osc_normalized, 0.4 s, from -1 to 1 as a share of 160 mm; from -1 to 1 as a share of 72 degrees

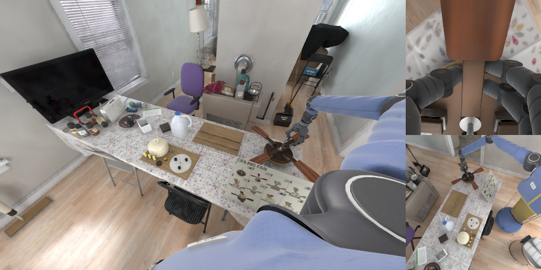R 526 -975 867, 0 2 -100, -100 -9 0, 22, tips 0 -23 176, 15 21 178, -15 21 178. Base. Head -23 46. Camera 129 -44 1699, 64 -27 -72, -39 -92 -1

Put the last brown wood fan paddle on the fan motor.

[-0.010, 0.003, -0.033, 0.000, 0.000, 0.000, 0.91, 0.000, 0.000, 0.000, 0.000, 0.000, 0.000, 0.000, 0.000, 0.000, 0.000, 0.000, 0.000, 0.000, 0.000]
